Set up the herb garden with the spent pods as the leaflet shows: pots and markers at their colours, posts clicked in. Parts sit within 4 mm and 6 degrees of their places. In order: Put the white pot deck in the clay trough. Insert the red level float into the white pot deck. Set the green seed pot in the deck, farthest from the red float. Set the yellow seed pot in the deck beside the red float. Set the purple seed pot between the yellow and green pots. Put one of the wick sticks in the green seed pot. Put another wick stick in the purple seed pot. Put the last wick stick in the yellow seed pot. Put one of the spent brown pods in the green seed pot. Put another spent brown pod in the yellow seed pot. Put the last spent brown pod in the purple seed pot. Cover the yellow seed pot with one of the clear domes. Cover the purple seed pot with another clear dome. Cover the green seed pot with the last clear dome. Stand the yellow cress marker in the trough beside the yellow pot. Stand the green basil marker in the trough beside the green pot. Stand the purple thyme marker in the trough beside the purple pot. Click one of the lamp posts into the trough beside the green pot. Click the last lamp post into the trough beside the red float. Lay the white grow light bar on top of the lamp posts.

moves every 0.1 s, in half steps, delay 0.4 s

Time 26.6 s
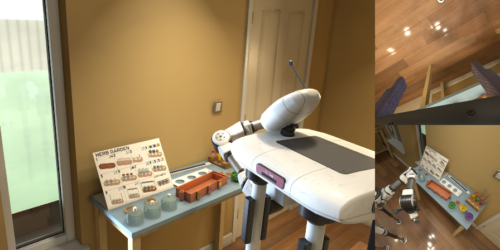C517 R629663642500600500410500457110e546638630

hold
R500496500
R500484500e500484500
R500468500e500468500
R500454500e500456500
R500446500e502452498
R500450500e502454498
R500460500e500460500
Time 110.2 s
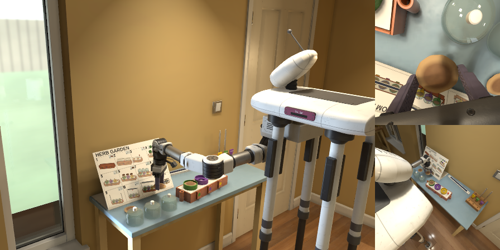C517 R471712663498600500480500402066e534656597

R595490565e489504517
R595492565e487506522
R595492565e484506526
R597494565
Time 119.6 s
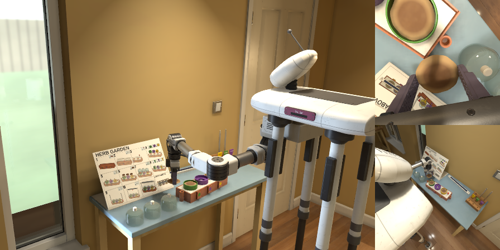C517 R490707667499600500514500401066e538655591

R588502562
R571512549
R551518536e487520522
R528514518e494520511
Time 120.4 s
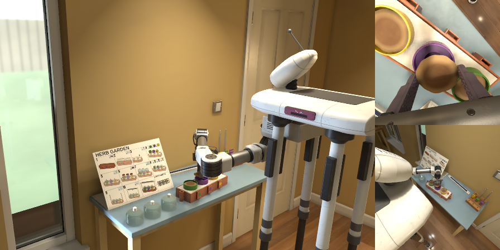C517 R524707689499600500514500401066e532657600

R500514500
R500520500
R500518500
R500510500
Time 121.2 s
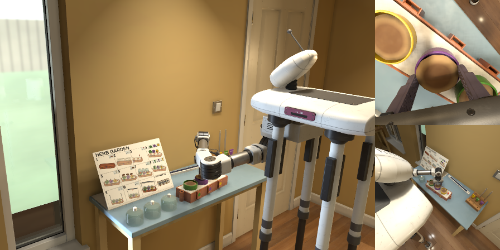C517 R526712691500600500514500401066e532659601

hold
hold
hold
hold
R488480486500500500478
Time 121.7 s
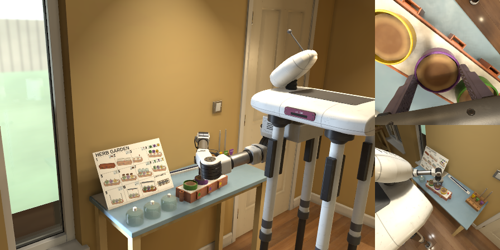C517 R526712691500600500514500401077e532659601

R473464468500500500468
R454464444
R442476427500500500465
R435484419
R431490419e537500455
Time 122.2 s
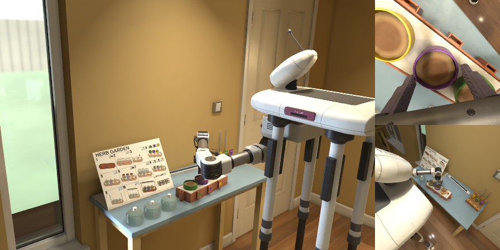C517 R526711690500600500514500401077e532658600

R431494419
R432498417
R432500417
R433504419
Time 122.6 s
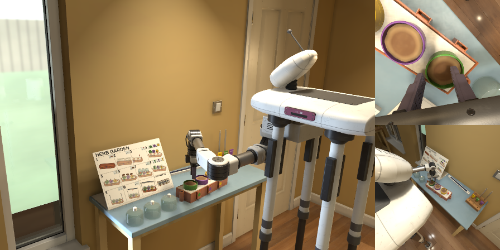C517 R512705674500600500514500401042e539655590

R433508419
R435514421
R449522438
R466528456e509518493
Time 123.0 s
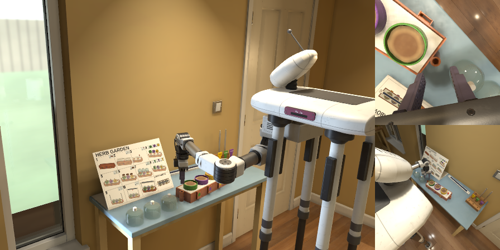C517 R497704657500600500514500401042e545654582

R483520477
R493508493
hold
hold
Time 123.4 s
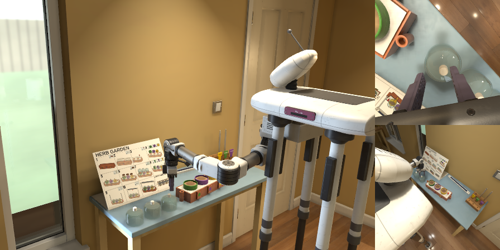C517 R485708643500600500514500401042e548654579

R500524500
R500542500500500500482
R500538500
R500520502
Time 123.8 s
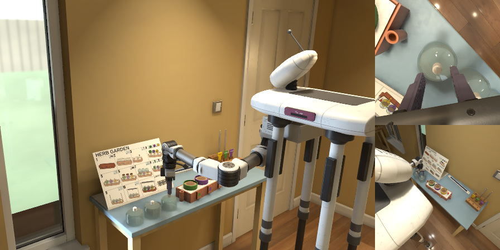C517 R483709641499600500514500401042e549656579

hold
R500502500
R500500500500500500476
hold
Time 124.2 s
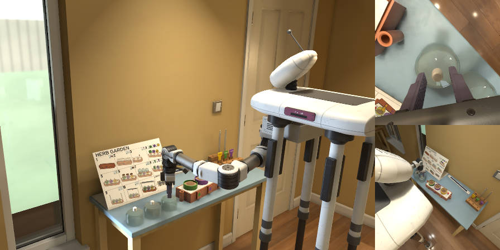C517 R483716641499600500514500401031e549659579

hold
hold
hold
hold
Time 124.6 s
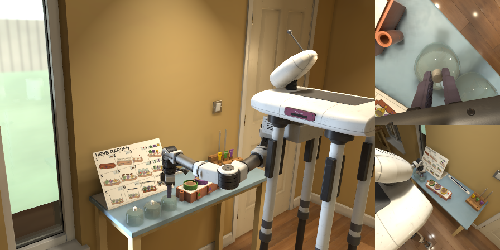C517 R483716642499600500514500401016e549659579

R502468500
R505436505
R514412516
R525408532
R539416548
R551430562
R560448572e485444516
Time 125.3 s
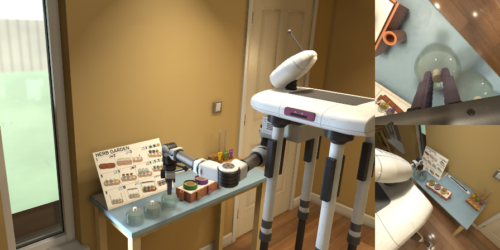C517 R484710642499600500514500401016e549656579

R565462579e483448520
R569476581
R570484585
R568492585
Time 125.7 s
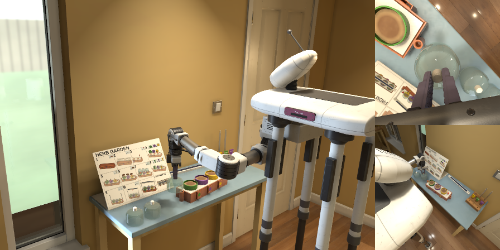C517 R492693651499600500514500401016e547647580

R570496585
R570500583
R570502583
R570506583
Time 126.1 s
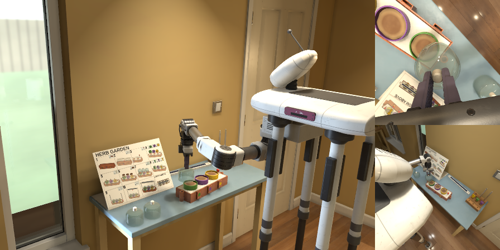C517 R506687668499600500514500401016e542639586

R570508585
R570510585
R567514581
R555522565
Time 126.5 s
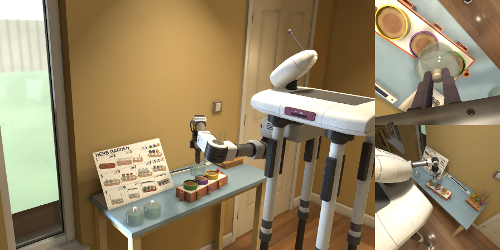C517 R522687685500600500514500401016e535637596

R540528546
R521520523
hold
hold
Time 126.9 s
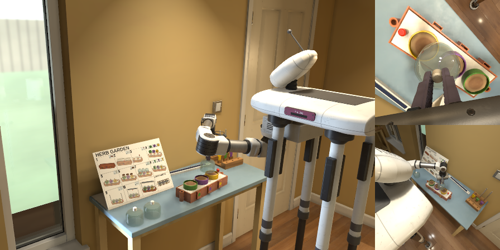C517 R536689702500600499514499401016e526635613

hold
R498512500
R498526500
R500534500
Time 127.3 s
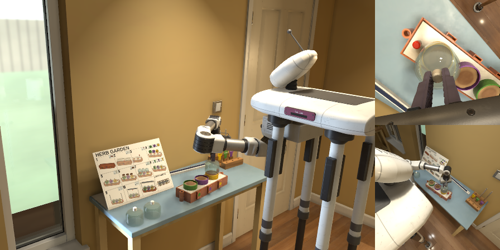C517 R542693708500600500514500401016e524636620

R500534500
R500532500
R500528500
R500518500
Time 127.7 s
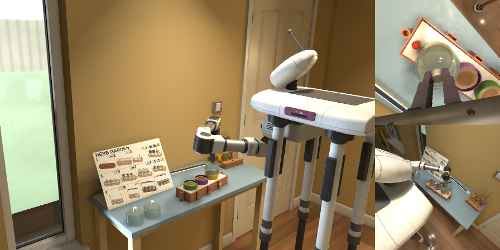C517 R542695708500600500514500401016e524637620

hold
hold
R500500500500500500516
hold
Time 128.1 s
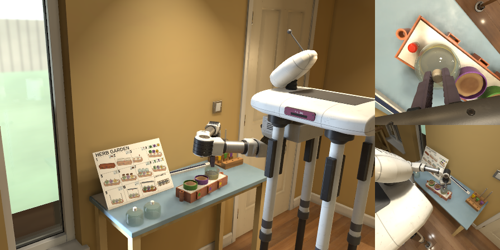C517 R542702708500600500514500401016e523640620

hold
hold
hold
hold
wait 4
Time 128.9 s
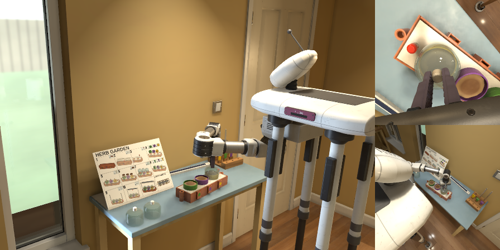C517 R542703708500600500514500401019e523640620

R493472491500500500506
R481448479500500500510
R459454451
R440478428
R428496416
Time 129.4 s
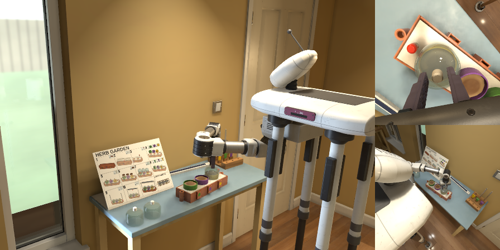C517 R542703708500600500514500401038e523640620

R426506414e543518417
R426510414e544518426
R426512414e542516436
R426512414e541512441
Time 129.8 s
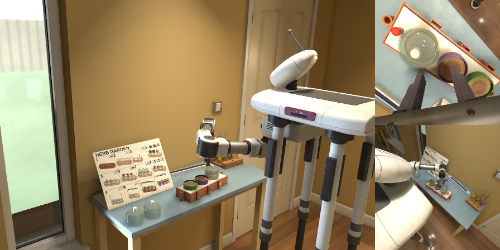C517 R532695697500600500514500401042e527637609

R426512414e538514451
R426512414
R426512414
R426512414
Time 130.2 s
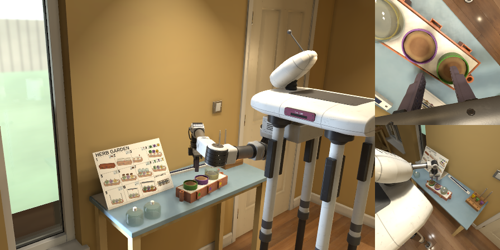C517 R518697682500600500514500401042e536641593

R426512414
R426514414
R426514414
R428516414
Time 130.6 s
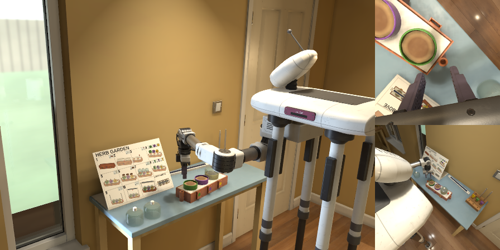C517 R502699664500600500514500401042e544643584

R428518416
R426520416
R427522418
R441526433
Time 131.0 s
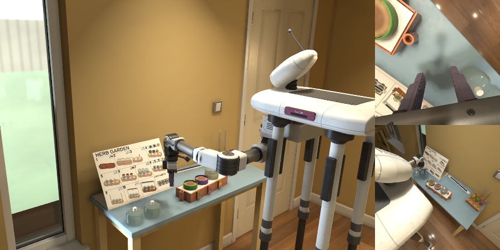C517 R484702644500600500514500401042e547645580

R457526451
R476518474
R491506493500498502500
hold
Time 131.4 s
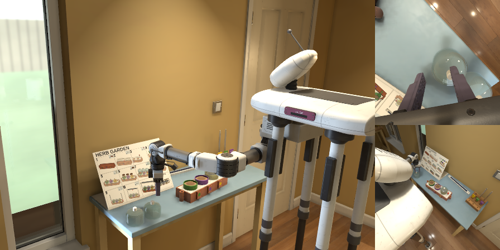C517 R468706626500600500514500401042e547647581

hold
R500522500
R500542500500500500482
R500540500
